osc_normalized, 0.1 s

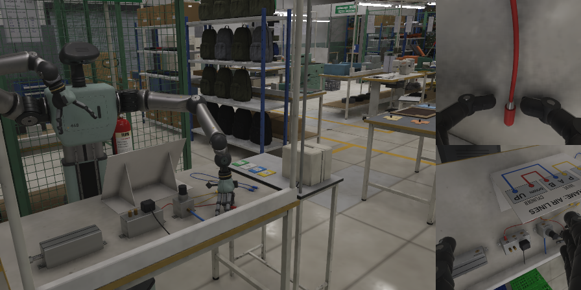R 287 -62 420, 0 35 -94, 0 94 35, 126, tips 0 -75 145, 23 74 147, 0 74 147, -23 74 147. L 604 495 0, 15 4 -99, -65 76 -7, 26, tips 0 22 127, 23 -102 129, 0 -21 131, -23 -103 129. Base. Camera 1862 -260 754, -84 47 -29, 49 87 -2

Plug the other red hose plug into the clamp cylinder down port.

[0.000, 0.000, 0.000, 0.000, 0.000, 0.000, -1.00, 0.000, 0.000, 0.000, 0.000, 0.000, 0.000, 0.000, 0.000, 0.000, 0.000, 0.000, 0.000, 0.000, 0.000, 0.000, 0.000, 0.000, 0.000, 0.59, 0.000, 0.000, 0.000, 0.000, 0.000, 0.000, 0.000, 0.000, 0.000, 0.000, 0.000, 0.000, 0.000, 0.000, 0.000]
